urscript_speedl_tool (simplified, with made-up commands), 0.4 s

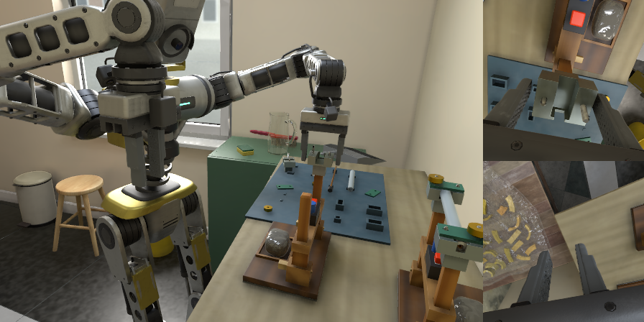R -133 191 463, 0 100 0, 44 0 90, 29. L 206 285 814, 0 100 1, -94 0 33, 74. Base. Camera 532, 1 34 94, 100 -2 0

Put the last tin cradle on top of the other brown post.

right: speedl(in_tool([0.000, 0.000, 0.000, 0.00, 0.00, 0.00]), a=5)
right: rq_move(187)
left: speedl(in_tool([0.002, 0.001, -0.034, 0.00, 0.00, 0.00]), a=5)
left: rq_move(84)
set_base([0.000, 0.000, 0.000])
